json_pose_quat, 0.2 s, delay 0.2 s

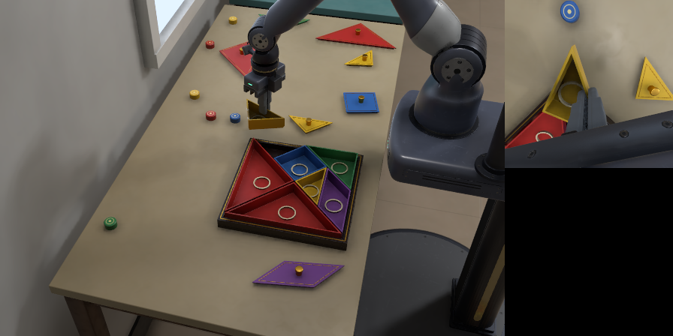R 509 -3 102, 1 1 -100, -43 -91 -1, 3. Base. Camera 164 1215 1075, 22 -70 -68, -96 -28 -2
{"arm": {"position": [0.509, -0.003, 0.102], "rotation": [0.005, -0.976, 0.218, -0.001], "gripper": 0.003}, "base": [0.000, 0.000, 0.000]}

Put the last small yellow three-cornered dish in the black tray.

{"arm": {"position": [0.461, 0.048, 0.094], "rotation": [0.009, -1.000, 0.004, -0.002], "gripper": 0.000}}
